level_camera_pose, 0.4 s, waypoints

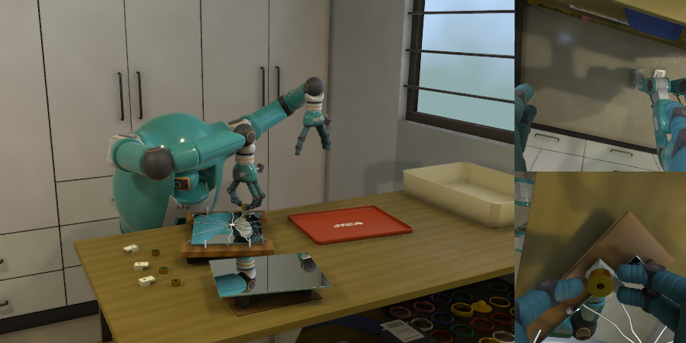R -39 575 1729, 1 100 0, 76 -1 -64, 29, tips 0 -24 130, 12 23 131, -12 22 131. L 210 469 2117, 0 100 1, -79 0 -61, 126, tips 0 75 145, 12 -74 147, -12 -74 147. Base. Camera 640, 0 26 97, 100 0 0
R490644682501600500576499436029t500500500i500500500m500500500 L552617779500600501421500439126t500500500i500500500m500500500 B500500500

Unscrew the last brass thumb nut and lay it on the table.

R490644682501600500496500400030 L552617779500600500421500439126
